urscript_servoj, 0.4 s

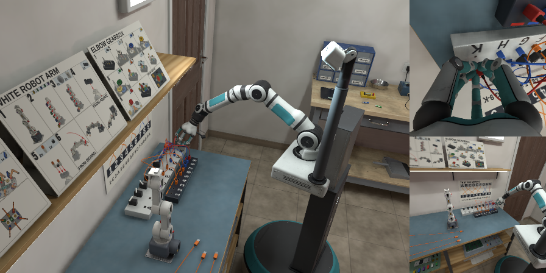R joints -4 53 75 45 40 -86, 784 165 84, 29 47 -83, 44 71 56, 15, tips 0 -13 144, 11 -4 143, 13 10 146, -13 10 146, -11 -4 143. Torso joints 622. Base. Camera -298 1647 1289, 44 -72 -53, -84 -55 5
servoj([-0.0693, 0.9254, 1.3009, 0.7814, 0.6986, -1.5059])
rq_move(231)
set_thumb([0.000, -0.013, 0.144])
set_index([0.011, -0.004, 0.143])
set_middle([0.013, 0.010, 0.146])
set_ring([-0.013, 0.010, 0.146])
set_little([-0.011, -0.004, 0.143])
set_torso([0.622])
set_base([0.000, 0.000, 0.0000])

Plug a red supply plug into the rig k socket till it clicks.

servoj([-0.0709, 0.9339, 1.3211, 0.8062, 0.6776, -1.5365])
rq_move(255)
set_thumb([0.000, -0.012, 0.144])
set_index([0.010, -0.003, 0.143])
set_middle([0.005, 0.007, 0.143])
set_ring([-0.006, 0.008, 0.143])
set_little([-0.010, -0.003, 0.142])
set_base([0.000, 0.000, -0.0002])
